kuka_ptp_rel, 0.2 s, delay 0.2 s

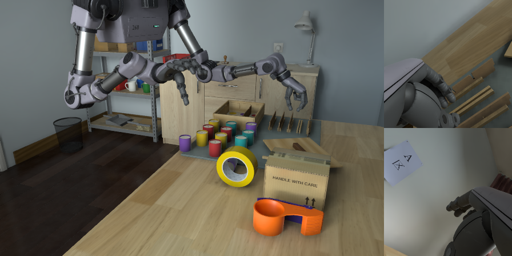R joints -17 9 140 146 36 -149, 475 -245 296, 80 -29 -53, 53 -7 84, 96, tips 15 -12 123, 26 105 124, 5 106 125, -16 106 122, -40 102 103. L joints 22 10 82 3 -67 10, 605 360 98, 1 0 -100, -98 -19 -1, 17, tips 15 -31 124, 22 -63 125, 5 -63 125, -11 -40 66, -27 -38 59. Torso joints 459. Base. Camera 979 -981 496, -54 77 -35, 82 57 -2

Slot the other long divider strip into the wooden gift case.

R: PTP_REL {A1 0.09, A2 -0.05, A3 -0.07, A4 0.03, A5 -0.02, A6 -0.06}
L: PTP_REL {A1 3.85, A2 -0.33, A3 -8.89, A4 -0.52, A5 5.03, A6 -0.06}
L: GRIP(17.1)
